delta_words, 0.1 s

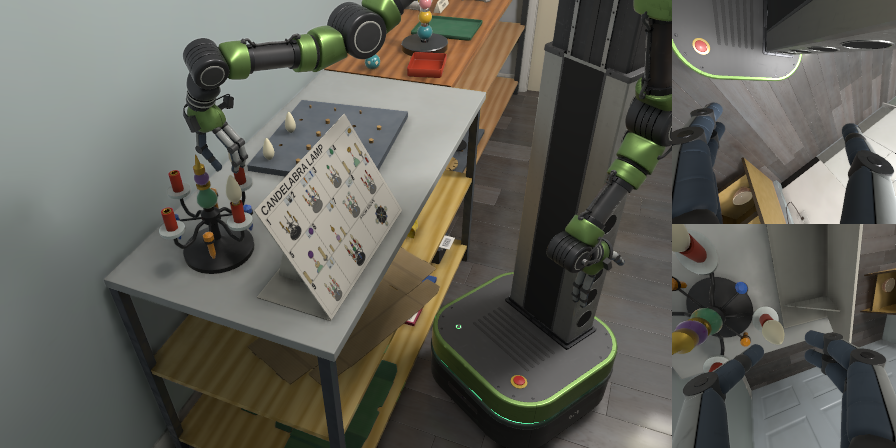R -293 728 1145, 25 96 -15, 83 -29 -48, 45, tips 0 -31 145, 12 31 146, -12 30 147. L 589 1145 1144, 33 92 21, 78 -39 49, 126, tips 0 75 145, 12 -74 147, -12 -74 147. Base. Camera 1810, -5 62 78, 100 7 0

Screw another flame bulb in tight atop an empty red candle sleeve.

R right 1 up 35 away 13 tipaway 0 open 16t500491500i500508500m500509500 B500500500
